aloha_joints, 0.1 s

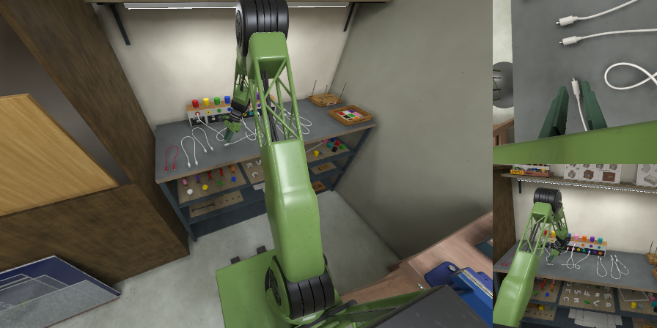R joints 6 41 103 34 51 -134, 829 24 34, -10 44 -89, 97 23 0, 24. Torso joints 584. Base. Camera 17 169 648, 67 -23 -71, -32 -95 0
[0.104, 0.718, 1.791, 0.586, 0.890, -2.344, 0.23, 0.584, 0.000, 0.000, 0.000]

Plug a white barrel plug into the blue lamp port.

[0.104, 0.723, 1.793, 0.589, 0.885, -2.348, 0.23, 0.584, 0.000, 0.000, 0.000]
